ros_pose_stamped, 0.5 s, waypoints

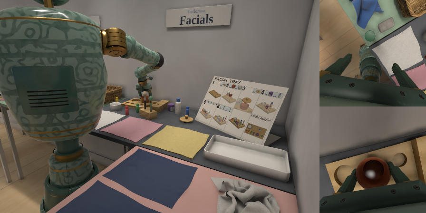R 537 -477 53, 17 -20 -97, -71 -70 1, 78. L 344 59 227, 0 0 -100, 0 -100 0, 110. Base. Camera -855 -193 448, 91 -26 -31, -27 -96 1
right_pose: {position: {x: 0.5371, y: -0.4765, z: 0.0529}, orientation: {x: 0.915, y: -0.381, z: 0.119, w: 0.057}}
right_gripper: {position: 0.0785}
left_pose: {position: {x: 0.3437, y: 0.0593, z: 0.2274}, orientation: {x: -1.000, y: 0.000, z: 0.000, w: 0.000}}
left_gripper: {position: 0.1100}
base: {forward: 0.0000, left: 0.0000, turn_left: 0.000}

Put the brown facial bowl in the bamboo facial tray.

right_pose: {position: {x: 0.5369, y: -0.4767, z: 0.0437}, orientation: {x: 0.915, y: -0.383, z: 0.118, w: 0.056}}
right_gripper: {position: 0.0736}
left_pose: {position: {x: 0.3436, y: 0.0595, z: 0.2273}, orientation: {x: -1.000, y: 0.000, z: 0.000, w: 0.000}}
base: {forward: -0.0001, left: -0.0004, turn_left: 0.001}
